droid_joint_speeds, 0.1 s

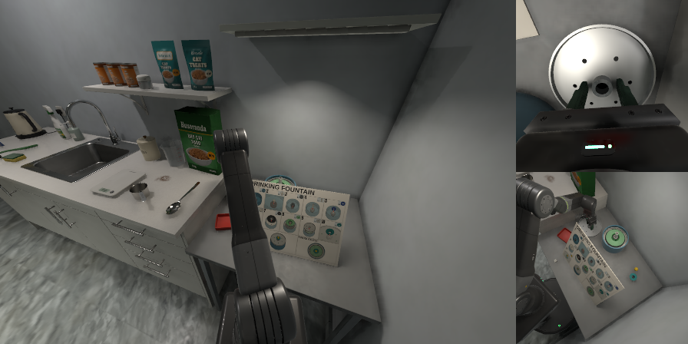R joints -18 62 62 0 57 34, 678 132 23, 0 0 -100, 28 96 -1, 52. Torso joints 460. Base. Camera -79 5 720, 82 4 -57, 5 -100 0

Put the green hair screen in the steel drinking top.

[0.08, -0.23, 0.02, -0.01, 0.17, -0.07, 0.31, 0.000, 0.000, 0.000, 0.00]
